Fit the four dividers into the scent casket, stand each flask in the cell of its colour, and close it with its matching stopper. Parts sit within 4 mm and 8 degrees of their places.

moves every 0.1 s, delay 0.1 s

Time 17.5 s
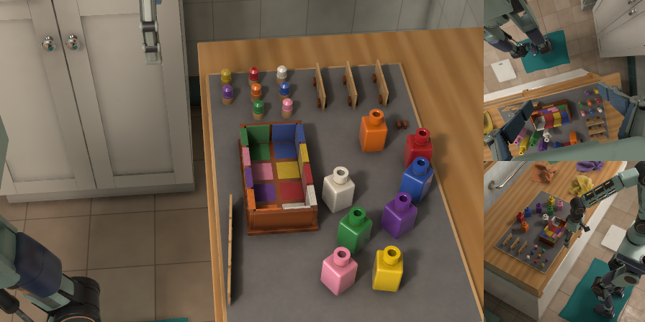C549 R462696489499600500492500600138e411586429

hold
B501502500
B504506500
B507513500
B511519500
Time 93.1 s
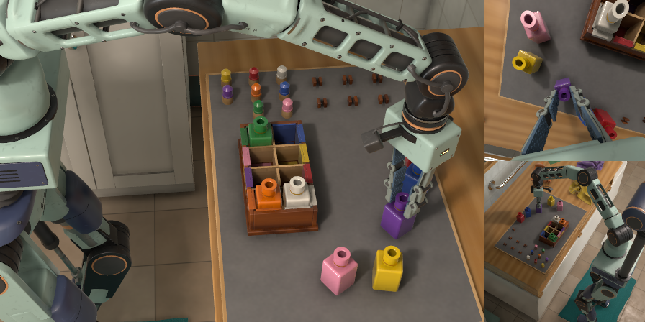C549 R562739438500600500440500580024e483632432

hold
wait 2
R500500500500500500490
hold
hold
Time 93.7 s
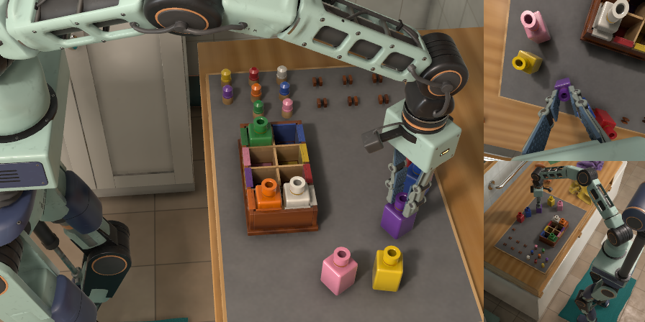C549 R562739438500600500440500580023e483632432

hold
hold
R499489500500501500500
R498476501500502500500
R492462502500506499500
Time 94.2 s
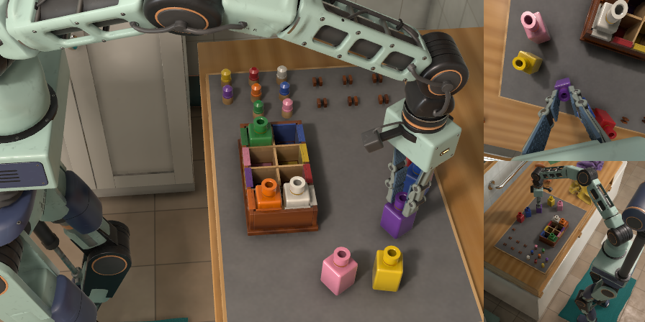C549 R562737438499600500441499581023e482631432

R484455505500510500500
R473456508500512500500
R463465511500513501500
R456475513500513501500e465462505
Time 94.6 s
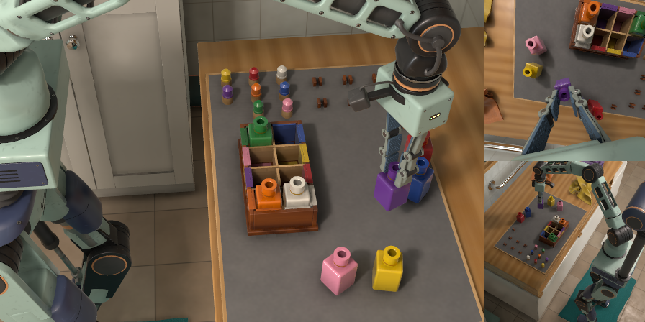C549 R555720441501600500452500588023e473617434

R452482515501512501500
R449489516501512501500
R448493516500513501500
R449496516500513501500
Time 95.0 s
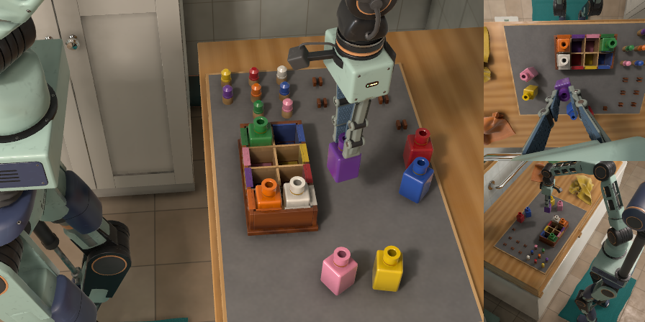C549 R535711447501600500469500595023e456601438

R452497515501512501500
R458499512501510501500
R466501510500508501500
R479503507500505501500
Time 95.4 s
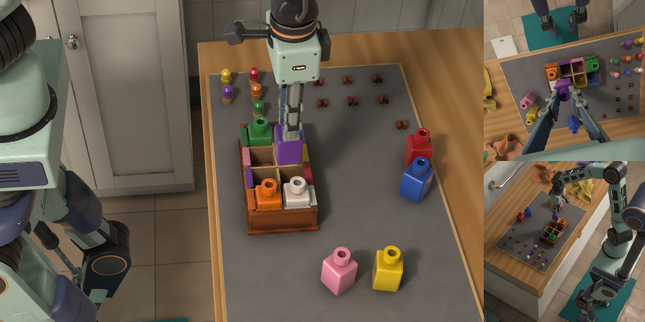C549 R516710453501600500486500599023e441590445

R489505504
hold
R499501500
hold
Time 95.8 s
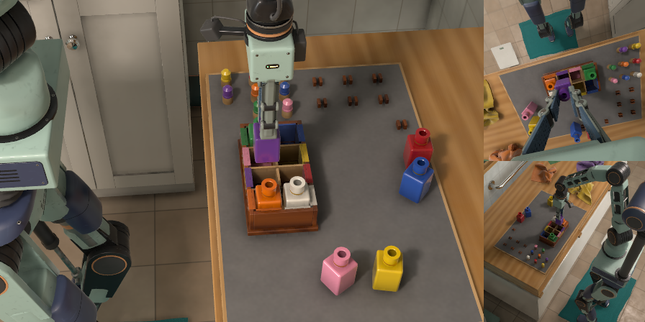C549 R507712455500600500492500600023e437589447

hold
hold
R500509500
R500519500
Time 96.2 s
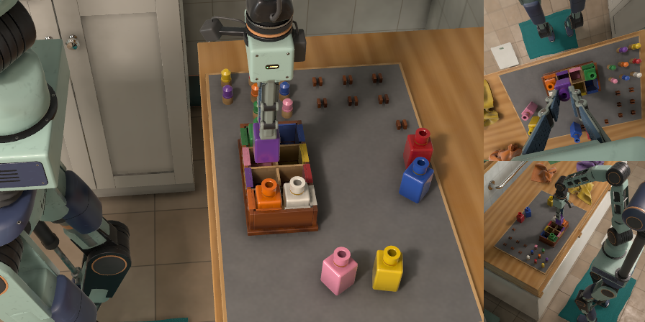C549 R507712455500600500492500600023e437589447

R500526500
R500526500
R500521500
R499517500
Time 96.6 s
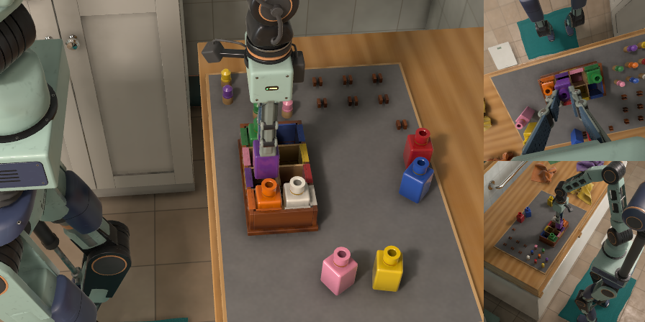C549 R507722455500600500492500600023e443592445

R499516500
R500517500
R501520500e514509493
R500521500
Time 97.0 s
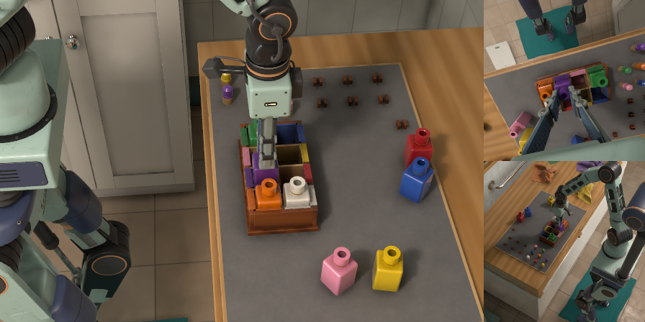C549 R507730455500600500492500600023e449594444

R500517499
R500510500
R499504500
hold
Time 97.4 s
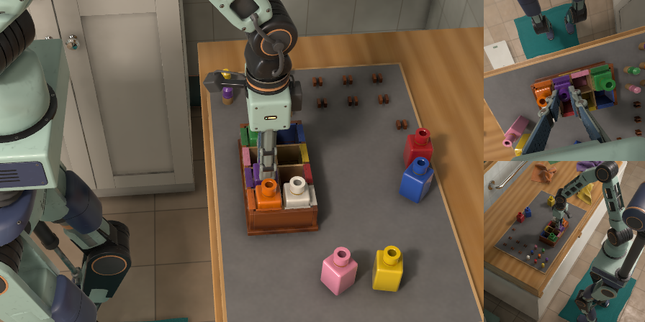C549 R507736455500600500492500600023e454598442

hold
R499504500500500501512
hold
R499504500500500500500
R500502501
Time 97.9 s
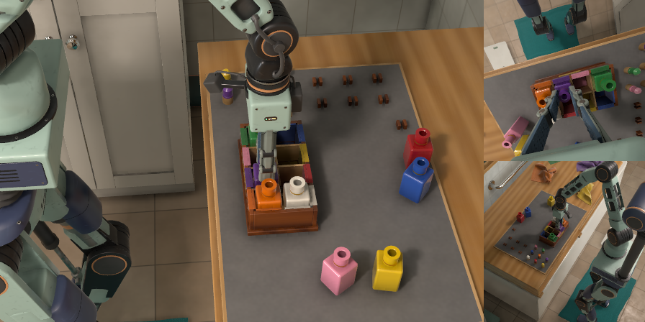C549 R507737455500600500492500600027e454598442

R500496500500500500497
R500485500500500500490
R501472498500504500500
R503464494500512500510
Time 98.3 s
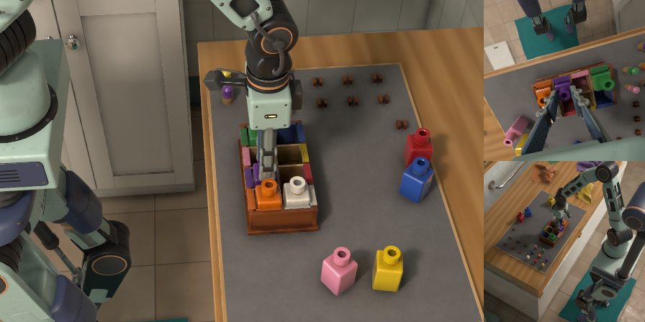C549 R507734455500600500492500600026e452597442

R508467488500517500515
R514475480500518500500
R518489473501518500500
R521502468501518500500
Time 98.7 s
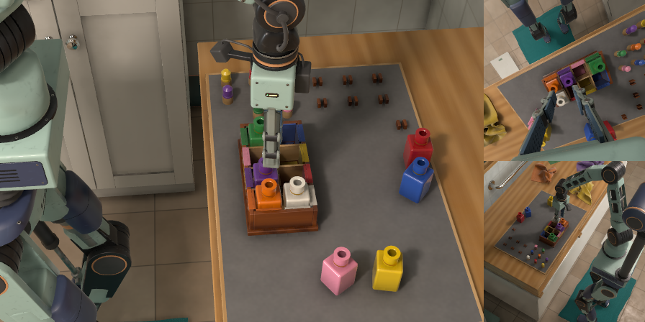C549 R510721451500600500511500599041e444592444

R522509466500518500500
R522511466499519500500
R522512466499519500500
R522512467500518500500
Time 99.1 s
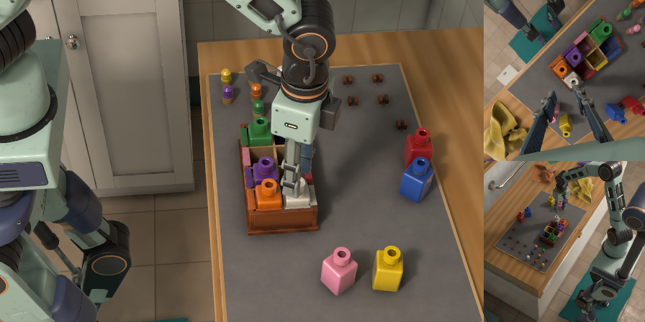C549 R519722437500600501538500593041e452597439

R522512466500519499500
R522512467499518499500
R519510471499516499500
R516509476500514499500e512515489
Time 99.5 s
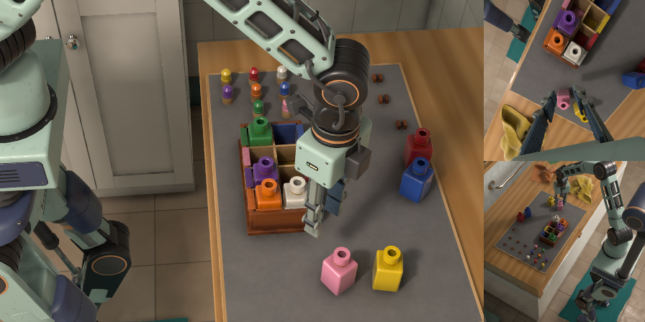C549 R530728420500600500565500576041e461605433

R512506482500510499500e509512490
R508504489499506500500
R504502495499503500500
R501501498
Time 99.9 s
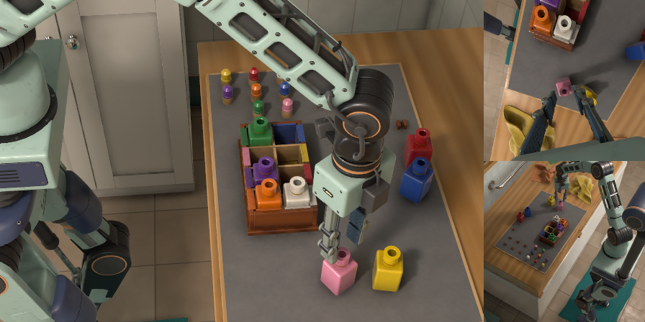C549 R535731412500600500577500564041e465611429

hold
hold
hold
hold
R500506500
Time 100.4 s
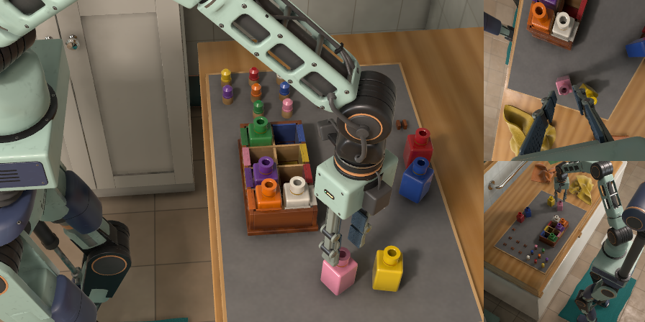C549 R535731411500600500577500563041e465611429

R500513500
R500516500500499500500
R500515501
R500511501
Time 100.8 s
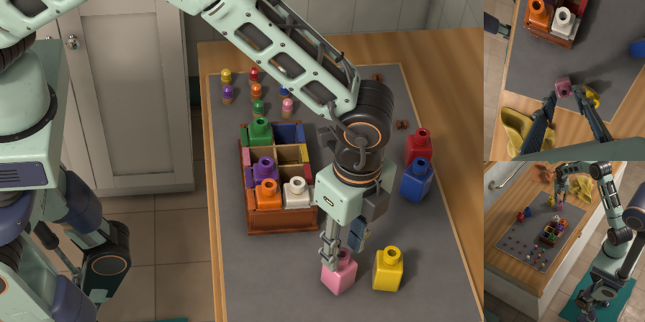C549 R535736411500600500577500564041e467613429

R500507500
hold
hold
R500500500500500500476
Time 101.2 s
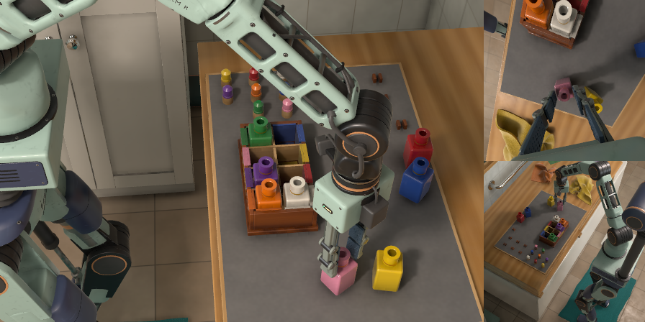C549 R535739412500600500577500564041e468615428

hold
hold
hold
hold
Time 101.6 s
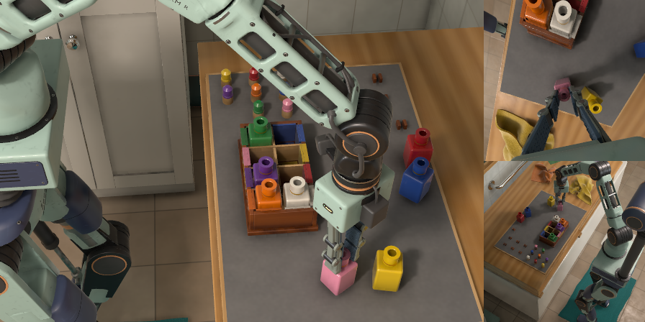C549 R536739412500600500577500564024e468615428

hold
hold
R499501500500500500490
hold
hold
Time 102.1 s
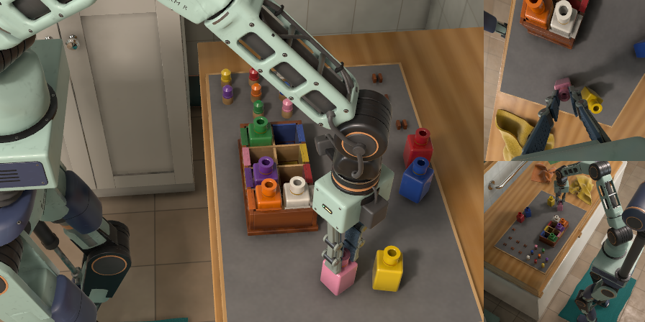C549 R535739412500600500577500564023e468614428

R500500500
hold
hold
R500490501500499500500
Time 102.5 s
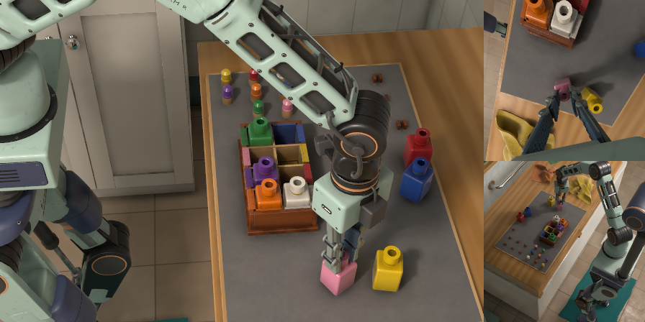C549 R535739412500600500577500564023e468614428

R499478502500496500500
R496464506500491500500
R493457512500485500500
R489458521500482500500
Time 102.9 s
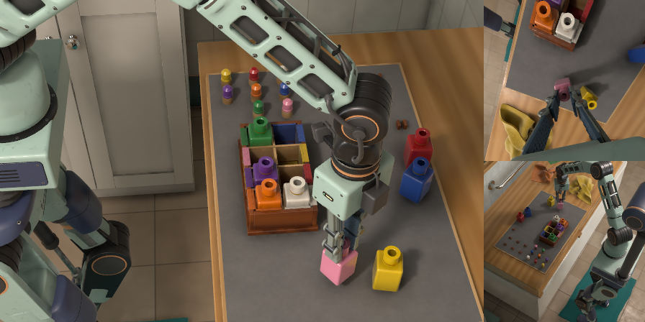C549 R535730413500600500572500569023e464610430

R485463530500482501500
R481471537500482501500
R479480540500482501500
R477487542500482501500
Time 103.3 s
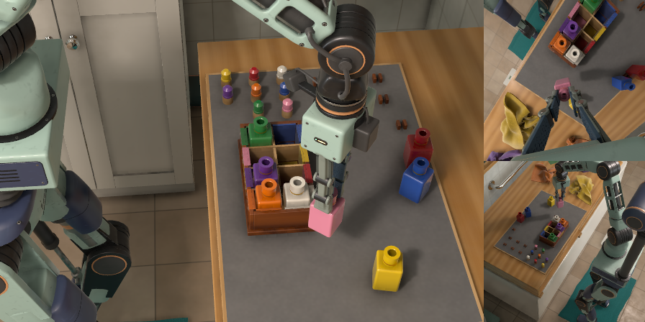C549 R528714425500600500551500586023e453599436

R477491543500482500500e480486513
R477493545501481500500
R476493544501482501500
R477495544501482501500
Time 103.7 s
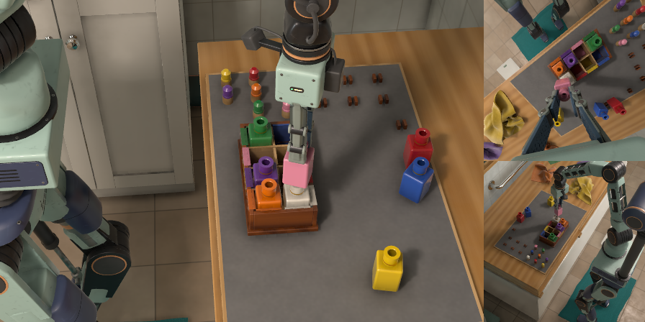C549 R519710442501600499528501596023e443592443

R478498542500483501500
R481501536500485501500
R484505529501488500500
R491507517501493500500
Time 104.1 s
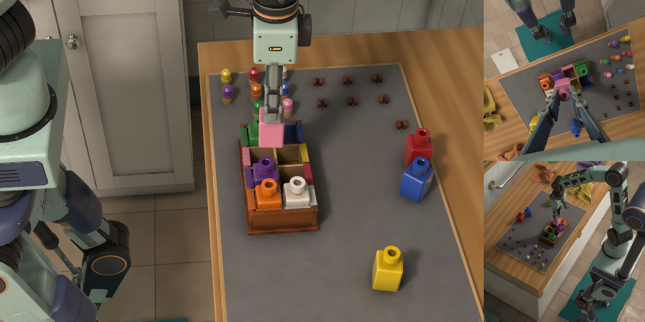C549 R508709462500600499499501600023e437588450

R496508508
R499505503500499501500
hold
hold
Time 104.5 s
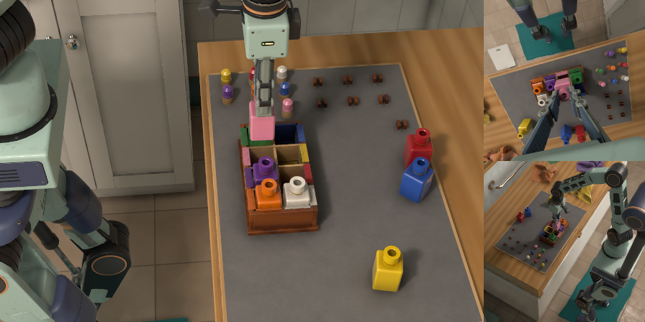C549 R506712467500600500492500600023e438588451

hold
hold
R500510499
R501519499
R501525500
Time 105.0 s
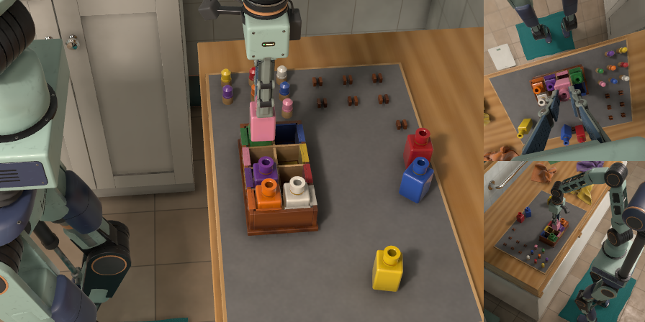C549 R506712467500600500492500600023e439589451

R500526500
R500522500
R500516500
R500515500
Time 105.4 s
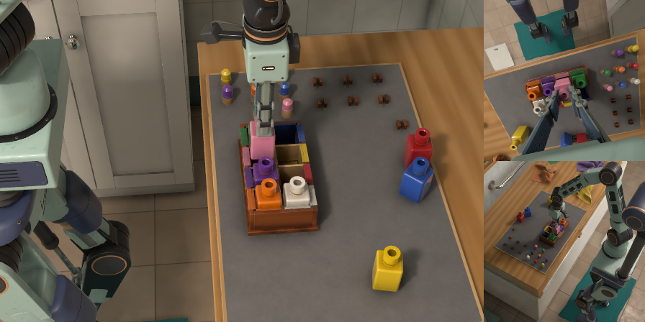C549 R506723467499600500492500600023e446592449

R500517500
R500520500
R500521500
R500516500
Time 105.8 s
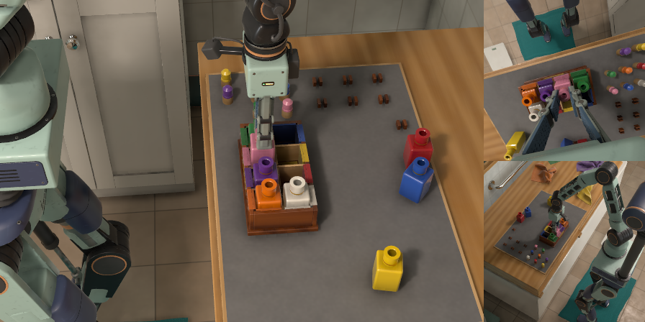C549 R506732467499600500492500600023e452595448

R500510500
R499505500
hold
hold
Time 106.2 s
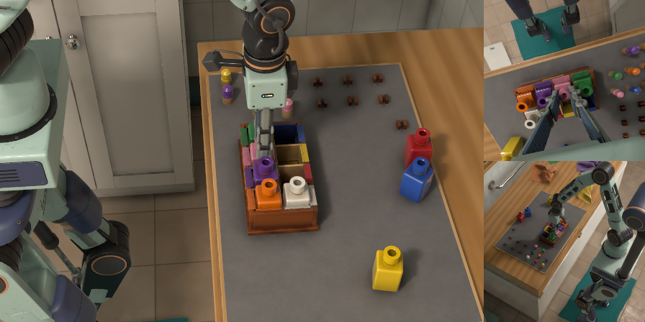C549 R506736467500600500492500600023e455597449

R500502500500500500512
hold
hold
hold
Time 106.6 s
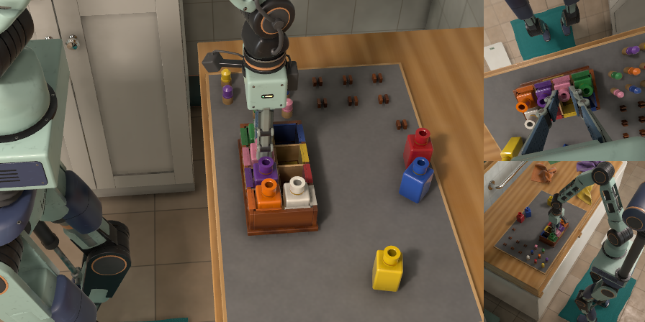C549 R506737467500600500492500600034e455597448

hold
hold
R500495500
R500485500
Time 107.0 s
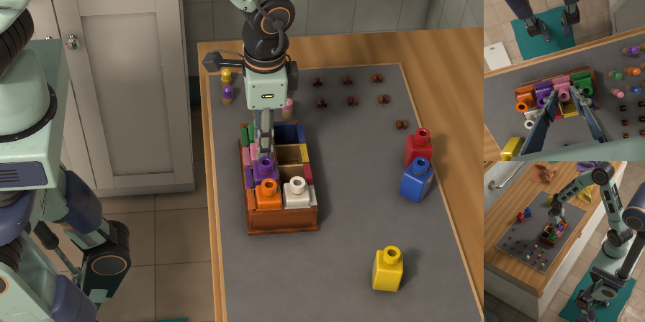C549 R506737467500600500492500600034e455597448

R504472500500503500500
R510461499500509500500e479489499
R521462497500512500505
R532471495501513500500
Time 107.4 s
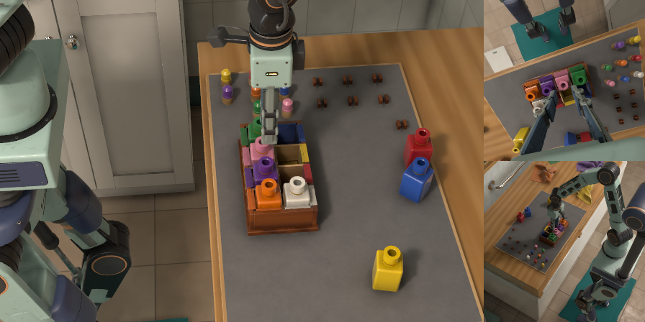C549 R509723466500600500500500600036e448593449

R542486494501513500500
R549499493500513500500
R552507493500514500500
R551513493500515500500
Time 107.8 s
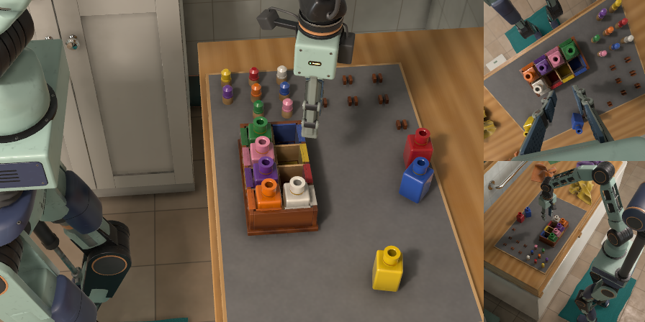C549 R528718464500600500520500598040e455598447

R551515492500515499500
R551516493499514499500
R550516493499514499500
R549516494500514499500
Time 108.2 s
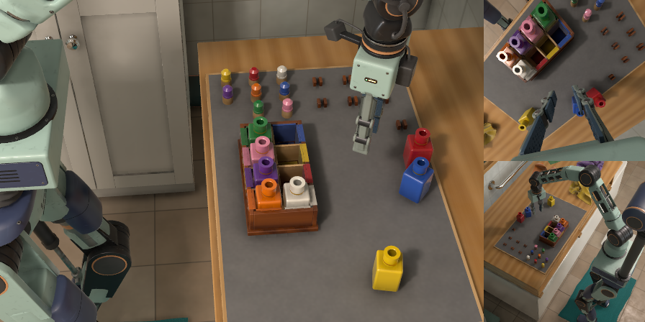C549 R551725460499600500541500591040e472612448

R544514494500512498500
R536511494500510498500
R527508497500507499500
R517505498500505499500
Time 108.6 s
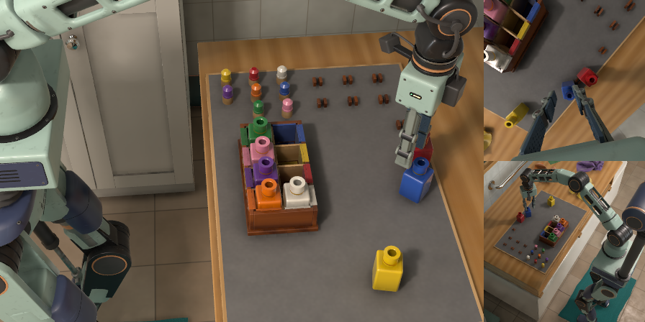C549 R568730458499600500557500582040e485629450

R509503499
hold
hold
hold
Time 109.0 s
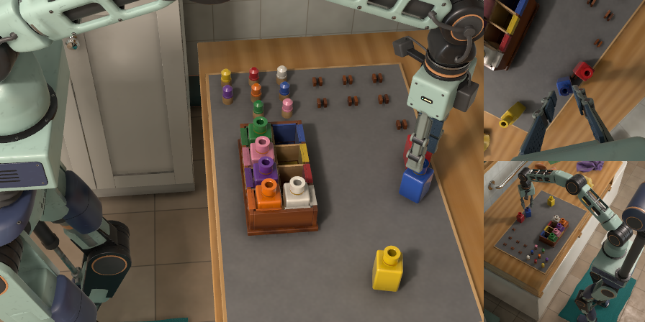C549 R572731457500600500559500581040e488635451

hold
hold
R501506501500501500500
R502513501500502500500
R502516501500502500500
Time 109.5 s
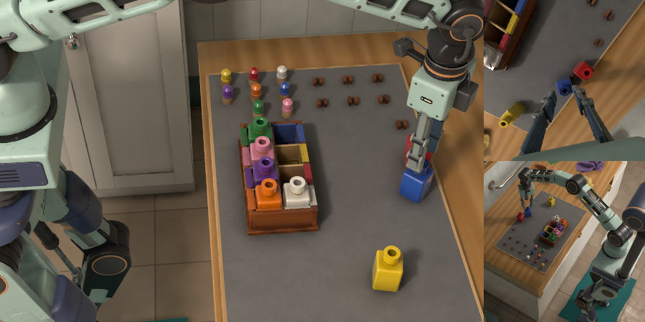C549 R572732457500600500559500580040e488635451

R500514500e503507497
R500510500500501500500e501505496
R500506500
R500503500
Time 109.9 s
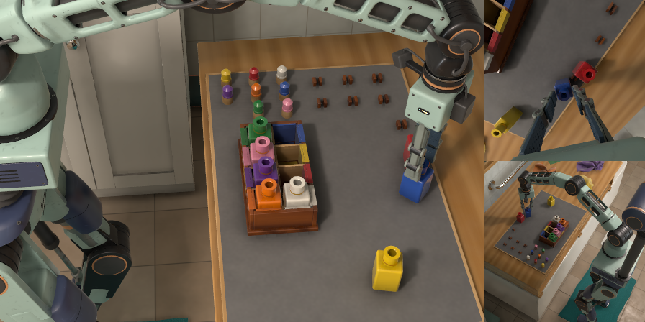C549 R572738457500600500561500579040e490638450

hold
R500501500500500500476
R500500500
R500500500
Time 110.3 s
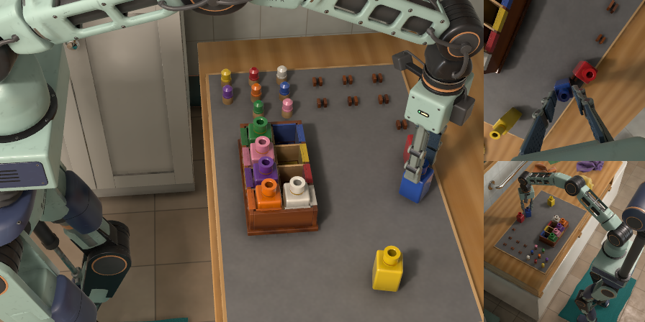C549 R572739457500600500561500579040e490639450

hold
hold
hold
hold
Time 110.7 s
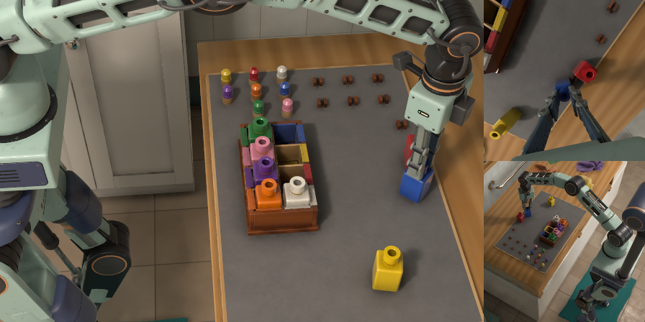C549 R572739457500600500561500579023e490638450

R500500500500500500490
hold
hold
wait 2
R499489500
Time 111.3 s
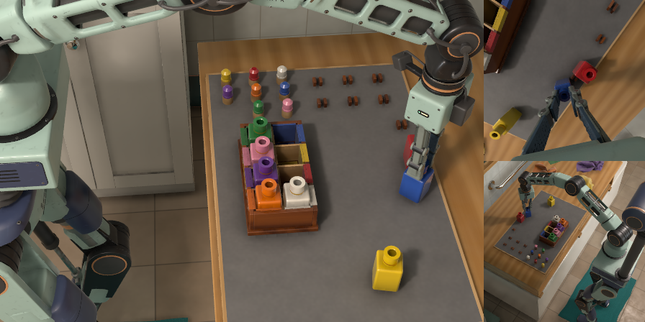C549 R572739457500600500561500579023e490638450

R497476501500498500500
R490464504500492500500
R481459508500486500500
R468466512500484500500
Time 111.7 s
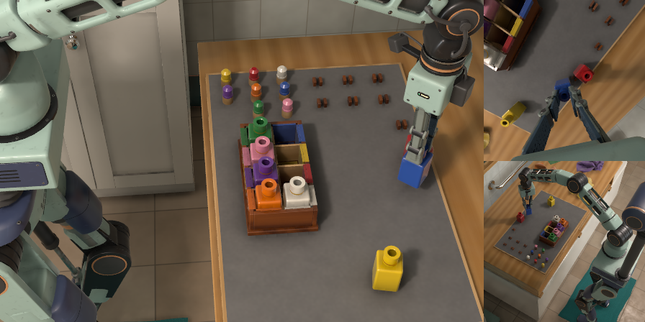C549 R569728459500600500555500584023e487632450

R458474516500483501500
R452482519500483501500
R451486519500483501500
R451488519500483501500
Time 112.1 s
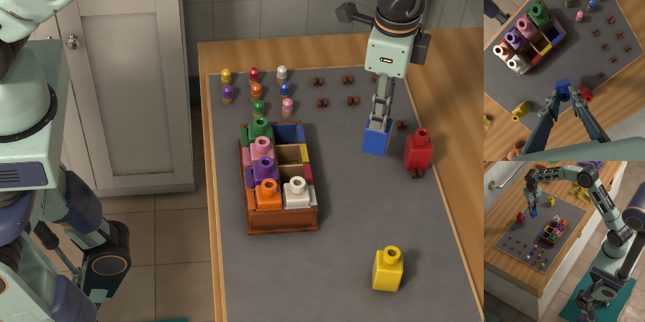C549 R551717466501600500531500595023e473613450

R450487519500483501500
R451487520500484501500e467475501
R454489519500484502500
R460492516500486502500
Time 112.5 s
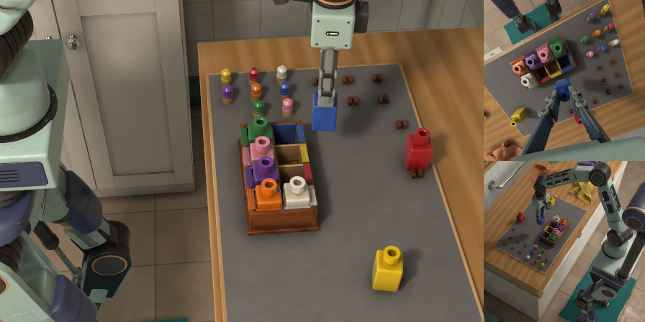C549 R529712475501600500506500600023e457599451

R468496513500489501500
R481501508500493501500
R491504504
R497504502
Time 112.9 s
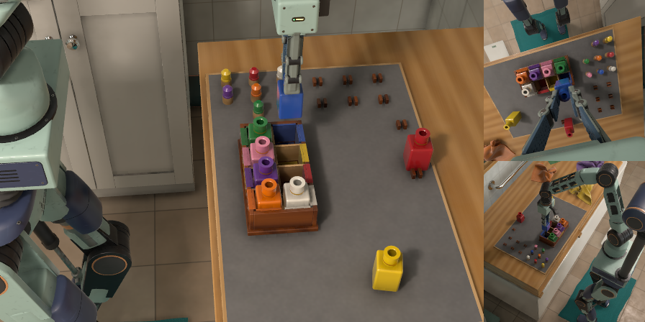C549 R517710479500600500492500600023e448593453

hold
hold
hold
hold
R500509500
